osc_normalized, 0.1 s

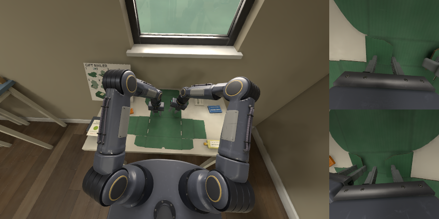R 546 -28 40, 0 37 -93, -1 -93 -37, 40. L 528 93 19, 0 1 -100, -1 -100 -1, 41. Base. Head 3 54. Camera 46 4 750, 58 4 -81, 6 -100 0

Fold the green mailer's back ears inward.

[0.002, -0.003, -0.005, 0.000, 0.000, 0.000, 0.27, 0.000, 0.000, 0.020, 0.000, 0.000, 0.000, 0.27, 0.000, 0.000, 0.000, 0.000, 0.000]
